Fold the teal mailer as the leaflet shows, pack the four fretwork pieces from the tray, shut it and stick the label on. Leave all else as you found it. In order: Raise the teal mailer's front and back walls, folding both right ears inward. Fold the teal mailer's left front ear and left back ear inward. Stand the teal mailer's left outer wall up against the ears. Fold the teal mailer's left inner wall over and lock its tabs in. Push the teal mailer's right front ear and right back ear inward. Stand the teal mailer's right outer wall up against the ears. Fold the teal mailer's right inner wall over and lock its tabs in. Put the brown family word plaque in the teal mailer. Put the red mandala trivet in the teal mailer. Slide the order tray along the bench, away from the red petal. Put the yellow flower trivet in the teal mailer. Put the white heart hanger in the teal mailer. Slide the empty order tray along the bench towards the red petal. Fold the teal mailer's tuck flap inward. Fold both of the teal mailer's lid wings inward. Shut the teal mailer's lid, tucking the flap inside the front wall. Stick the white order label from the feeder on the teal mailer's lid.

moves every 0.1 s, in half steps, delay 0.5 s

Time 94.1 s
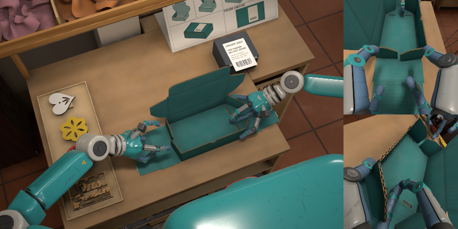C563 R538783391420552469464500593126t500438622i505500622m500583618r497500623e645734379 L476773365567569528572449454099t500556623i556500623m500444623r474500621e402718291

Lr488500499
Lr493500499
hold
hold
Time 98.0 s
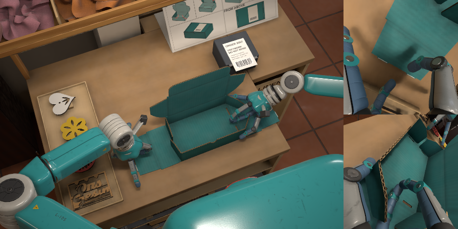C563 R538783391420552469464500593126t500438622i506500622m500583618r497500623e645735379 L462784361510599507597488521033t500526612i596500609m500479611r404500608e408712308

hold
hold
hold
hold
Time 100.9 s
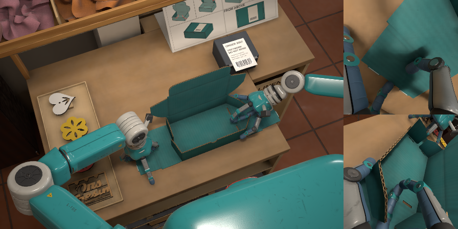C563 R539783391420552469464500593126t500438622i506500622m500584617r497500623e645734379 L467792363504600502593495537033t500519609i595500610m500473611r406500610e413716316

L506484500507502486500i498500501m500512495r504500503
L506488500504502489500t500498499i498500501r504500503
L506492500502500494500i498500502m500513494r504500503
Lt500498499i494500504m500514493r505500503
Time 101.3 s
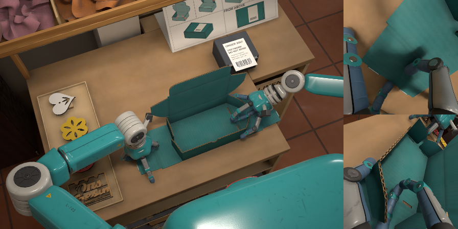C563 R539783391420552469464500593126t500438622i506500622m500584617r497500623e645734379 L468790364509600503592490537033t500518609i592500612m500472612r409500613e412716315

Lt500498499m500515493r505500503
L508496501501500496500i495500504r505500503
L508492501503500491500t500499500i494500503m500513494r505500503
L508486501507502486500t500507503i511500491m500505499r486500490
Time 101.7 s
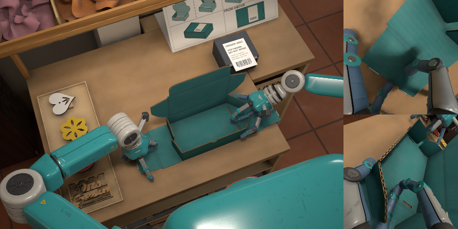C563 R539783391420552469464500593126t500438622i506500622m500584617r497500623e645734379 L468789364516599506592483537030t500516609i590500614m500473612r414500616e410715311

L510486501507502486500i513500490m500506499
Li511500492m500507499
Lt500502501i505500496m500510497
R501498498 L501498498500500500500m500512496
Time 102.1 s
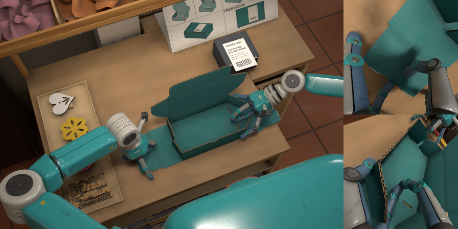C563 R539783391421552469464500593126t500438622i506500622m500584617r497500623e645734379 L468788364518598507591481537027t500515608i584500618m500474612r419500620e409716310

Lm500513495
Lm500513495
Lm500511495
Lm500511495
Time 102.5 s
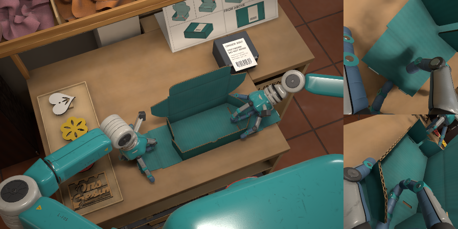C563 R539783391420552469464500593126t500438622i506500622m500584617r497500623e645734379 L468787364523597509590475536037t500521611i595500610m500471614r405500609e408715308

hold
L510490501503500492500m500511494
L516484503507500486500
L516482503508502484500
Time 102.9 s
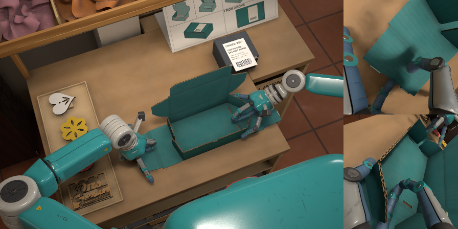C563 R540783391420552469464500593126t500438622i506500622m500584617r497500623e646734379 L467787364523597509590476536032t500522611i596500609m500476613r404500609e408715308

L514482503508502482500
R493498495 L514484503508500482500
L513484500506500483500m500511495
L515486501505502485500m500511496
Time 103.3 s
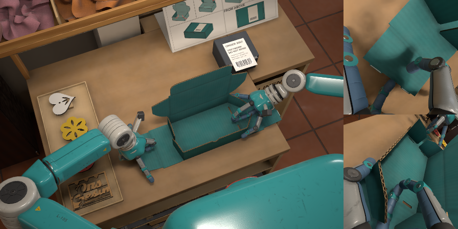C563 R540783392421552469464500593126t500438622i506500622m500584617r497500623e646734379 L468786364527596511589471536032t500522611i596500609m500477612r404500609e407715306

L514486503507502486500m500509498
L514484503506500487500m500506501
L512486502504500489500m500503503
L510486501504500489500m500496504
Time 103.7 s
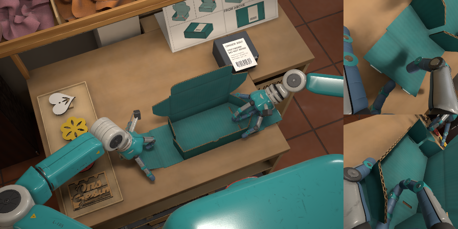C563 R540783392421552469464500593126t500438622i506500622m500584617r497500623e646734379 L469782364537592515585460534029t500522611i596500609m500479609r404500609e405715301

L508484503503500491500m500492503
L510484501503500492500
L508486501m500495501
L495492496499500504500m500497501
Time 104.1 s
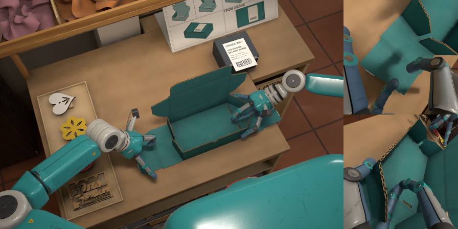C563 R539783391420552469464500593126t500438622i506500622m500584617r497500623e645734379 L471780365546587518581451532021t500522611i596500609m500487608r404500609e404716299

L480500491495500513500
L472504488493500519500
L472504488493500519500
L475502487491500520500
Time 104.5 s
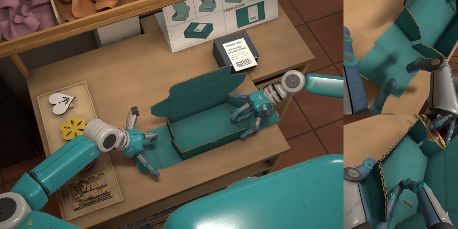C563 R539783391420552469464500593126t500438622i506500622m500584617r497500623e645734379 L473777366550584520578446531028t500522611i596500609m500480611r404500609e404716299

L477498488490500522500
L479498488491500520500
L478496490493500521500
L486496493495500513500
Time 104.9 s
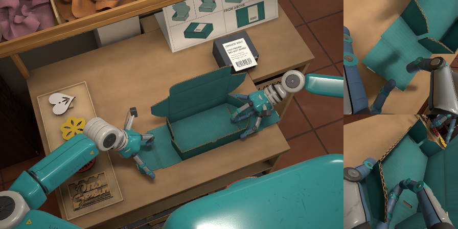C563 R539783391420552469464500593126t500438622i506500622m500584617r497500623e645734379 L468778364540590516584457533030t500522611i596500609m500478611r404500609e403713299

L495496496498500506500
L499498497
hold
hold
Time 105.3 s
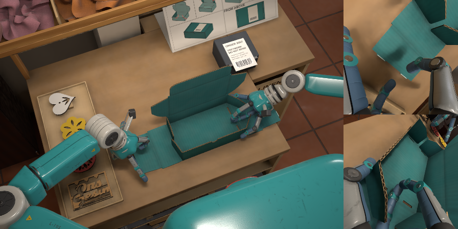C563 R539783391420552469464500593126t500438622i506500622m500584617r497500623e645734379 L462778361525596510589473536030t500522611i596500609m500478611r404500609e404710301

hold
Lt500501501m500498501
Lt500511508i495500504m500489508r505500504
Lt500527514i486500510m500471514r514500510
Lt500539511i480500512m500461511r520500512
Lt500536504i482500510m500465504r518500510
Lt500525498m500475498
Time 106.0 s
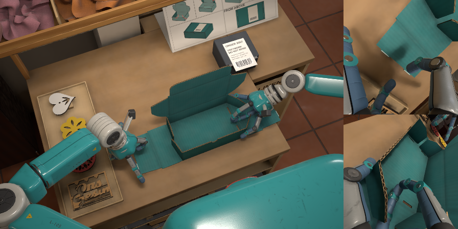C563 R539783391420552469464500593126t500438622i506500622m500584617r497500623e645734379 L462778361523597509590475536031t500522611i596500609m500478611r404500609e404710302

hold
Ri488500492r513500491
Rt500516502m500478509 Li499500501
L503498499503506499500t500491500i491500501m500508500r509500501
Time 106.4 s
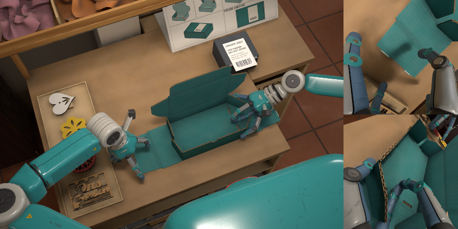C563 R539783391420552469464500593126t500438622i506500622m500584617r497500623e645734379 L462778361523597509590475536106t500560625i578500620m500441625r422500620e404710302

Ri487500492r513500491 L503498499507516498500t500487500i487500500m500512500r513500500
Ri488500492r512500491 L503498499509524499500t500488500i489500500m500511500r512500500
Ri487500492r513500491 L504498501511528498500t500492499i490500499m500511499r510500499
L504496501511528498500t500494500i489500500m500511500r511500500
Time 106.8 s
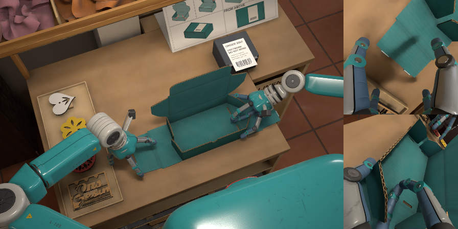C563 R539783391420552469464500593126t500438622i506500622m500584617r497500622e645734379 L462778361523597509590475536126t500573623i573500623m500428623r427500623e404710302

L504496499511528498500t500495500i488500500m500512500r512500500
L504498499511528498500t500495500i488500500m500512500r512500500
L504498501511528498500t500494500i488500500m500512500r512500500
L502496501511528498500t500493500i494500500m500505500r505500500
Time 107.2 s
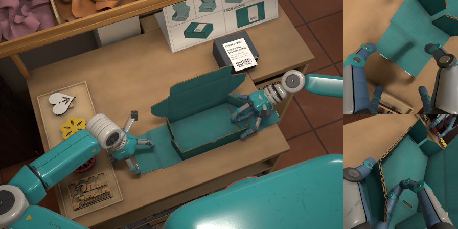C563 R539783391420552469464500593126t500438622i506500622m500584617r497500622e645734379 L462778362526596512594472519103t500558623i559500623m500442623r441500623e404710301

L502496501511528498500t500492500i495500500m500505500r505500500e498496495
L504498499511528498500t500491500i496500500r504500500
L504498499511528498500t500499500i496500500m500504500
L504498499511528498500t500491498i482500496m500517496r518500496
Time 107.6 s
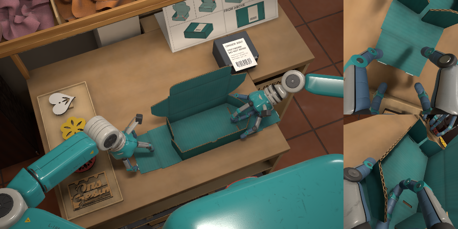C563 R539783391420552469464500593126t500438622i506500622m500584617r497500622e645734379 L463778362530594514595470496082t500551623i545500623m500456623r455500623e403711299

L504496501511528499500t500498500i497500500m500503500r503500500
L502500501509522499500t500488498i488500497m500511497r512500497
L503508499506512496500t500500501i508500501m500492501r492500501
L501514498
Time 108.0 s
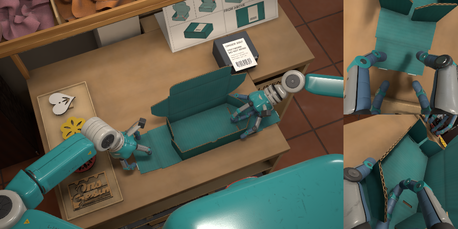C563 R539783391420552469464500593126t500438622i506500622m500584617r497500622e645734379 L464778362535592515591469473068t500543623i540500623m500461623r460500623e403711298

L499516497501500496500
L499516497502498494500i504500501m500496501r496500501
L501516498
L501514498501500496500
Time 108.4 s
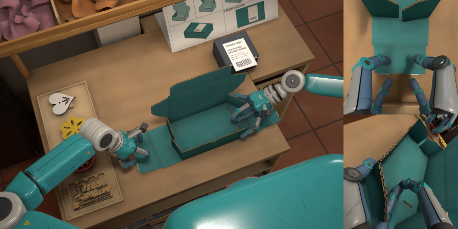C563 R539783391420552469464500593126t500438622i506500622m500584617r497500622e645734379 L465779363539591515585470457051t500535622i530500622m500470621r470500622e403712297

L501514498501500496500
L500512500501500496500
L504506501501500496500
L510502501501500496500
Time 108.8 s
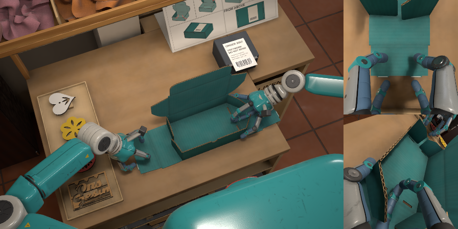C563 R539783391420552469464500593126t500438622i506500622m500584617r497500622e645734379 L464783362542589516585468458064t500538623i539500623m500461623r461500623e403715296

L512502502501500496500
L512502502
L514502503501502496500
L514502503502502494500
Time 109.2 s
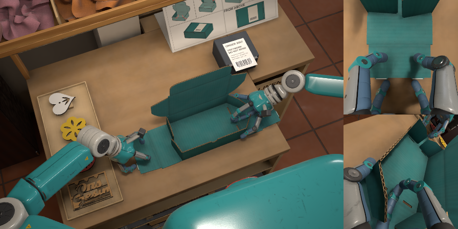C563 R539783391420552469464500593126t500438622i506500622m500584617r497500622e645734379 L465785363544588517584466457063t500538623i539500623m500462623r462500623e403717296

L515498501503500492500
L513494500m500500501
L513490500503500492500
L512486502505500493500
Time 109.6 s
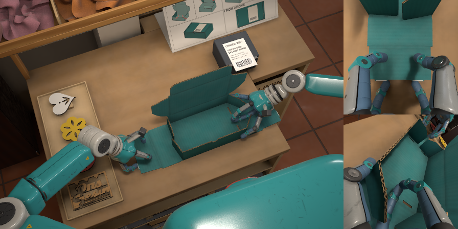C563 R540783391420552469464500593126t500438622i506500622m500584617r497500622e646734379 L466785363545587517583465457064t500538623i539500623m500461623r461500623e403717296

L512486502505502491500m500502500
L514486503503502491500m500503500r503500500
L516486503503500491500
L520486505504500489500m500504500
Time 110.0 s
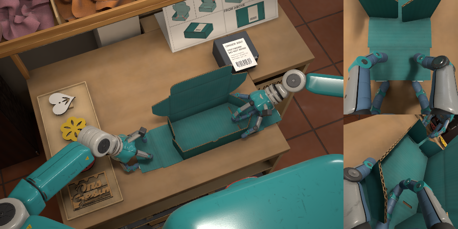C563 R540783392421552469464500593126t500438622i506500622m500584617r497500622e646734379 L467784364548586518582463457066t500538623i539500623m500459623r459500623e403718295

L526486505506500483500r504500500
L528488505508500484500
Lm500505500r505500501
Rt500517501m500470511r514500491 L522496503503502492500m500506500r506500501
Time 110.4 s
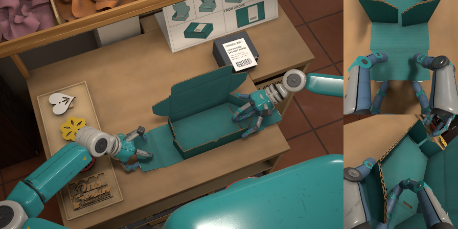C563 R540783392421552469464500593126t500438622i506500622m500584617r497500622e646734379 L467782364551583520581461456066t500538623i539500623m500459623r459500623e402717294

Lm500503500r503500500
hold
hold
R501500498 L508488503503500491500r499500500
